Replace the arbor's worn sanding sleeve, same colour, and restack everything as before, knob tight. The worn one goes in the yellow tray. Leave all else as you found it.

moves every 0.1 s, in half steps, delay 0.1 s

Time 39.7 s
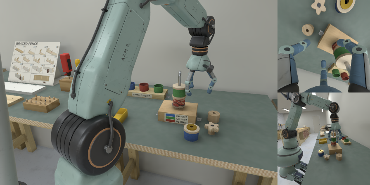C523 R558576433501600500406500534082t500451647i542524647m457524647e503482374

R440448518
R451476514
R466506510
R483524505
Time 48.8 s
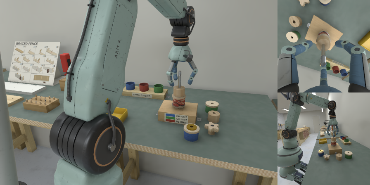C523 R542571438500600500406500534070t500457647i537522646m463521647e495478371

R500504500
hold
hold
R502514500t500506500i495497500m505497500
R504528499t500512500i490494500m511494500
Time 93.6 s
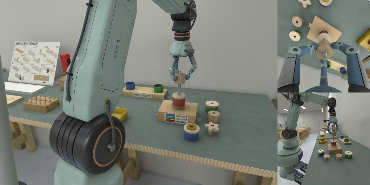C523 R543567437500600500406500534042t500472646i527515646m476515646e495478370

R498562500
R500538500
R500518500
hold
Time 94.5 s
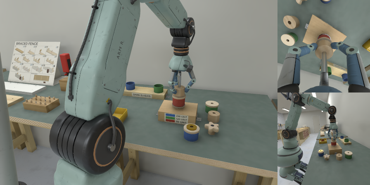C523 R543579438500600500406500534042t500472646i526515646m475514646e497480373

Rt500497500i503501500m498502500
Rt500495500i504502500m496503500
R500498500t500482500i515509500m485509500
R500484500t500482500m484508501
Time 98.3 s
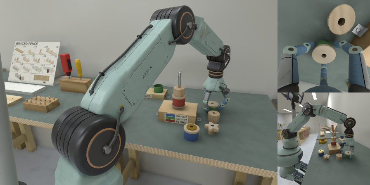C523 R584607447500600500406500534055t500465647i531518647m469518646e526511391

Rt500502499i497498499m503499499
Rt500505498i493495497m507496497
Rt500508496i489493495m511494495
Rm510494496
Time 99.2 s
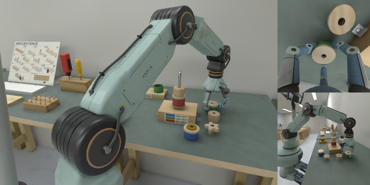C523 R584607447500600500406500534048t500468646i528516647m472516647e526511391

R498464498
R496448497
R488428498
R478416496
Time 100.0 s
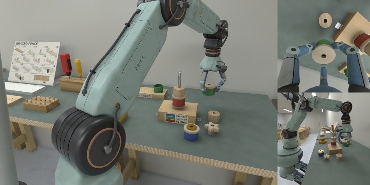C523 R576580445501600500406500534048t500468646i528516647m472516647e516497385

R434416484
R433414486
R433416486
R438422485
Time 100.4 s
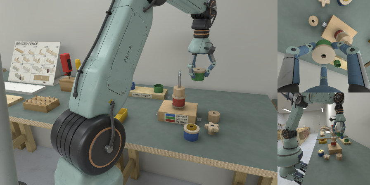C523 R561561441501600500406501534048t500468646i528516647m472516647e505485377

R444434486
R451450489
R459472493
R467496492
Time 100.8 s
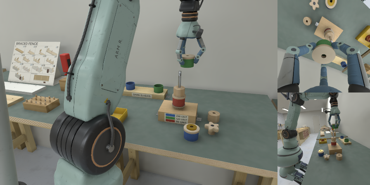C523 R549547438501600500406501534048t500468646i528516647m472516647e496478369

R477522494
R484544497
R494554499
R498554500
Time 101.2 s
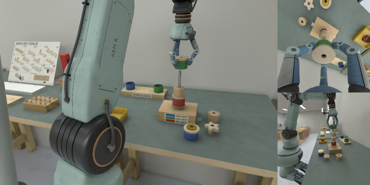C523 R543551437500600500406500534048t500468646i528516647m472516647e493476367

R500540500
R500524500
R500510500
R500504500
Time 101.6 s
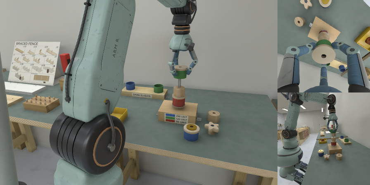C523 R543559437500600500406500534048t500468646i528516647m472516647e494477368

hold
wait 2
R500502500
R500504500
R500506500
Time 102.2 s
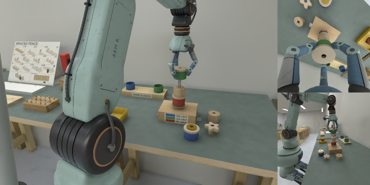C523 R543560437500600500406500534048t500468646i528516647m472516647e494477368

R500508500
R500508500
R500506500
hold
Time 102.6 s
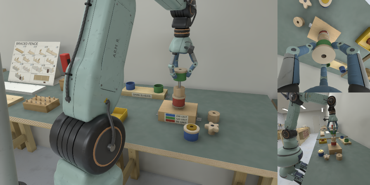C523 R543562437500600500406500534048t500468646i528516647m472516647e494477369

hold
hold
R500508500
R500516502
R500526502
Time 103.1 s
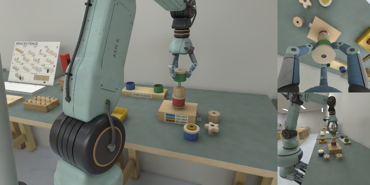C523 R543563437500600500406500534048t500468646i528516647m472516647e494477369

R500534500
R500528500
R500518500
R500508500
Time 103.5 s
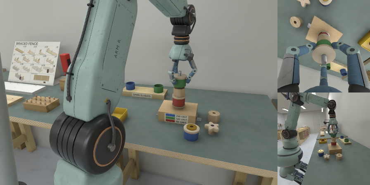C523 R543569437500600500406500534048t500468646i528516647m472516647e495478370

hold
R500500500
hold
Rt500507498
R500504500
R500508500
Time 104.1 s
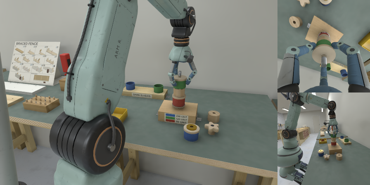C523 R543570437500600500406500534048t500468646i528516647m472516646e495478371

R500508500
R500508500
hold
hold
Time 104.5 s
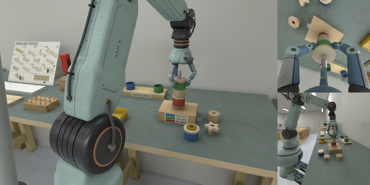C523 R543572437500600500406500534048t500468646i528516647m472516646e496479371

hold
R500508500
R500516500
R500526500
R500532500500502500500
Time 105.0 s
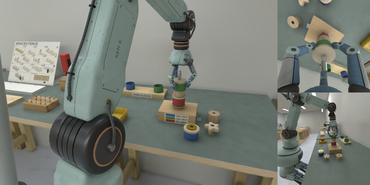C523 R543574437500600500406500534048t500468646i528516647m472516646e496479372

R498528500
R498518500
R500508500
hold
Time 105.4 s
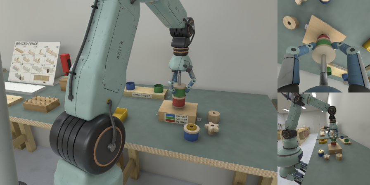C523 R543579437500600500406500535048t500468646i528516647m472516646e497480373

hold
R500500500
Rt500505499i492496498m507495498
R500502500t500502499i497499499m502498499
Rt500499500i501501500m499501500
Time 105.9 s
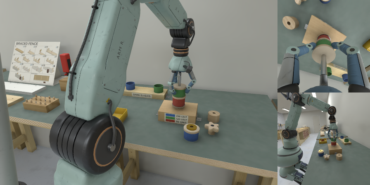C523 R543580437500600500406500535048t500468647i528516647m472516647e497480373

R500502500t500497500i503502500m497502500
Rt500495500i505502500m496503500
Rt500489500i510505500m491506500
Rt500492500i507504500m493504500
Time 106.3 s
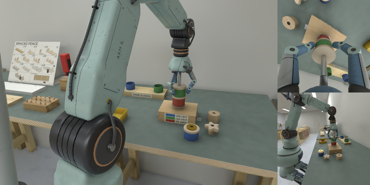C523 R543580437500600500406500535057t500464647i531518647m468518647e497480374

hold
R500498500m499501500
R500486500
R502470500
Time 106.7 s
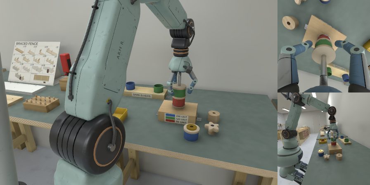C523 R543580437500600500406500535070t500457647i537521647m463521647e497480373

R507448497
R515434497
R530446493
R545472488
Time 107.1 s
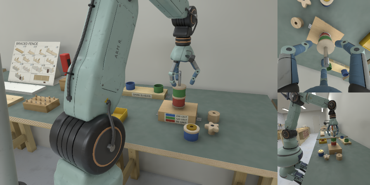C523 R545568437500600500406500535070t500457647i537521647m463522647e496478371

R558512484
R568546482
R570568482
R566576481
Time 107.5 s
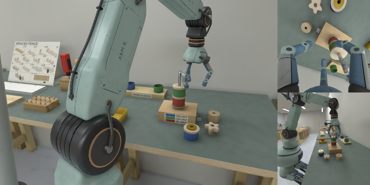C523 R558573433500600500406500535070t500457647i537521647m463522647e501481372

R564578481
R564578483
R562574485
R555568486
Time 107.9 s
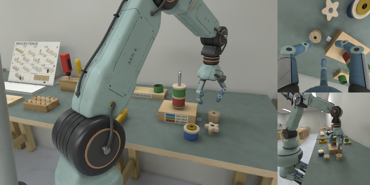C523 R572589429500600500406500535070t500457647i537521647m463522647e512489377

R536552490
R517532495
R504516499
hold
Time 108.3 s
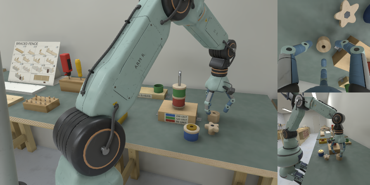C523 R579599427500600500406500535070t500457647i537521647m463522647e519495380

hold
hold
R500512500t500512500i489494500m510494500
R500526500500498500500
R502534500t500512500i489494500m510494500
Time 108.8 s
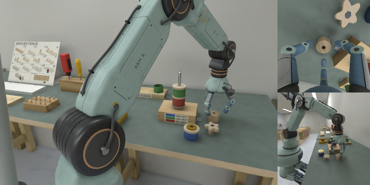C523 R579601427500600500406500535066t500459647i536521647m464521647e520495381

R500530500t500512500i489494500m511494500
R500518500t500512500i490494500m510494500
Rt500502498i496498498m503498498
Rt500506497i490494495m510493495
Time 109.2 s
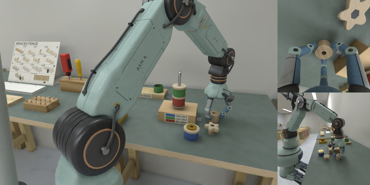C523 R579606427500600500406500534043t500472648i525515648m474516648e521498382

Rt500511494i484490491m516489491
Rt500513495i484490492m517490492
Ri484491493
Rm516491493
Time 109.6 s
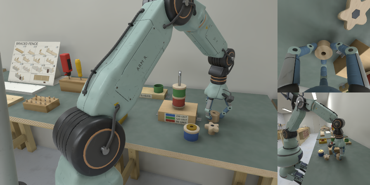C523 R579607427500600500406500534042t500471646i524514646m474515646e521498382

hold
hold
R500484500
R498466502
R489438502
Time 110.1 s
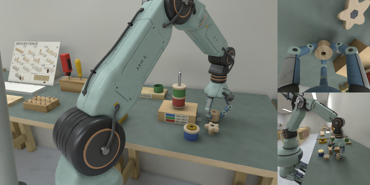C523 R579604427500600500406500534042t500471646i524514646m474515646e521497382

R481416505
R468404508
R457404513
R447406515
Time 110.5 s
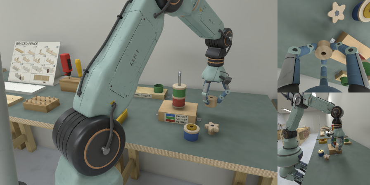C523 R574586429500600500406500534042t500471646i524514646m474515646e514490378

R442408516
R443410514
R440408516
R440410516
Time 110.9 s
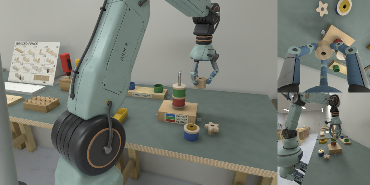C523 R561566432501600500406501534042t500471646i524514646m474515646e504482372

R442410516
R445418514
R447432513
R457470511
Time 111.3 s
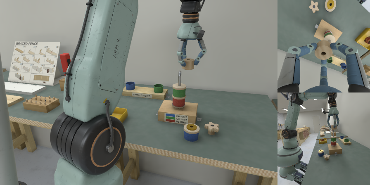C523 R549547435501600500406501534042t500471646i524514646m474515646e496477368

R470508509i484493493m515490493
R484528507
R493532503
R498520500
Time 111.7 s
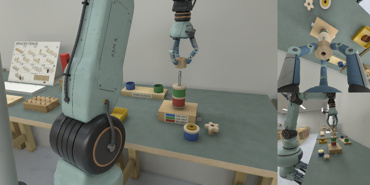C523 R543549437500600500406500534042t500471646i524515646m474515646e493476367

Ri486491494m517490493
R500500500
hold
hold
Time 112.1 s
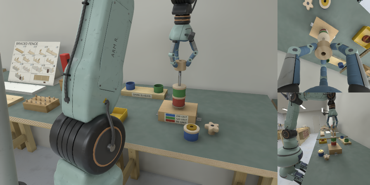C523 R543550437500600500406500534042t500471646i524514646m474514646e493476367

R502502500
R502506498
R500508498
R498508500
R500508500
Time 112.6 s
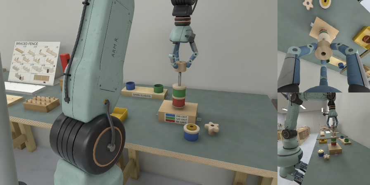C523 R543552437500600500406500534042t500471646i524514646m474514646e493476367

R500506500
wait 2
R500500500
hold
R500502500m517491493
R500514500
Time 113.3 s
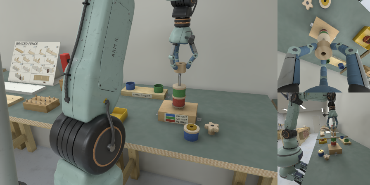C523 R543553437500600500406500534042t500471646i524514646m474514646e493476367

R500530500
R500552500
R498566500
R498556500
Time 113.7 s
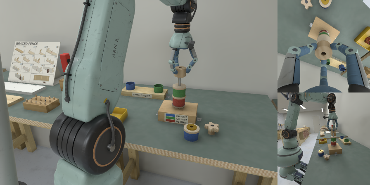C523 R543559437500600500406500534042t500471646i524514646m474515646e494477368

R500534500
R500516500
hold
hold
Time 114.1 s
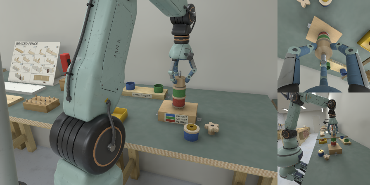C523 R543568437500600500406500534042t500471646i524514646m474515646e495478370

hold
R500500500t500506498i493496498m509495497
R500502500t500499500i499500500m501500500
Rt500498500i502501500m498501500
Rt500496500i503502500m496502500
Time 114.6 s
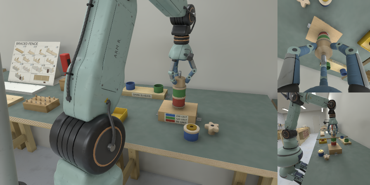C523 R543568437500600500406500534044t500470646i525515647m473515647e495478370

Rt500490500i510506500m491505500
R500498500t500481500i518510500m484510500
R500486500t500485500i515508500m487507500
R500470498i509505500m492505500
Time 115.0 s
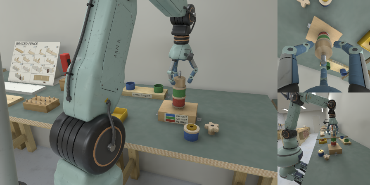C523 R543568437500600500406500534071t500456647i537522647m462522647e495478370

R501442492
R503422484
R504430468
R507452450
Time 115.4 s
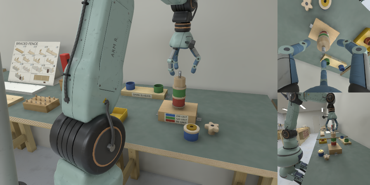C523 R543555434500600500406500534082t500451647i542524647m458525647e493476367

R508492432
R510526421
R511554419
R510570424
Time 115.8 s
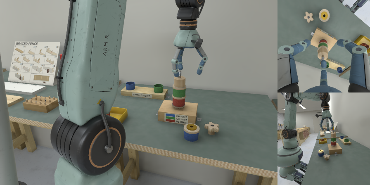C523 R545555419500600501406500534082t500451647i542524647m458525647e488472358

R508578430
R507584438
R507592448
R505598458
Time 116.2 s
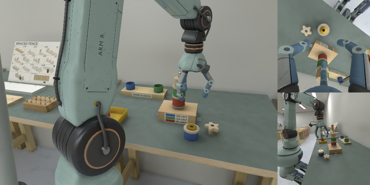C523 R547573405500600500406500534082t500451647i542524647m458525647e487471355

R503598470
R501588482500502500500
R501566492
R501542496
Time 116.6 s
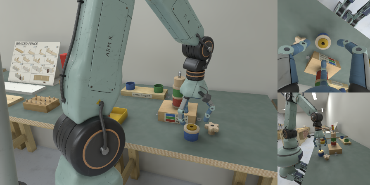C523 R547593399499600500406499534082t500451647i542524647m458525647e493473360

R500520498
hold
R500500502
hold
R500502500t500505500i496497500m504497500
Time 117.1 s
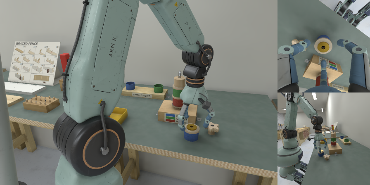C523 R547597399500600500406500534082t500451647i542524647m458525647e496475362

R500508500
R500518500t500505500m504497500
R502534500t500501500i499500500m501500500
R502546498t500504499i494497499m506497499
